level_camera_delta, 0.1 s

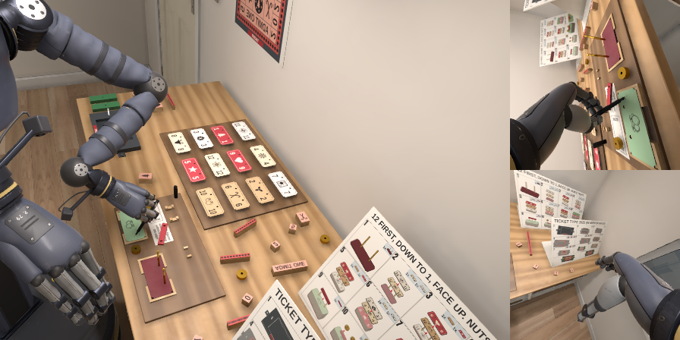R -201 475 315, 0 100 0, 92 0 -39, 96, tips 15 -12 123, 21 106 124, 4 106 125, -13 107 122, -28 104 102. L -213 814 768, 37 77 53, -81 0 58, 5, tips 15 -37 124, 24 -57 126, 6 -57 125, -9 -40 59, -20 -38 57. Base. Camera 882, 6 64 77, 100 -10 0

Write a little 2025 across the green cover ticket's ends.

R500500500 L499500499500500500495t502480492i498510496m499511495r500500500l501500500 B500500500
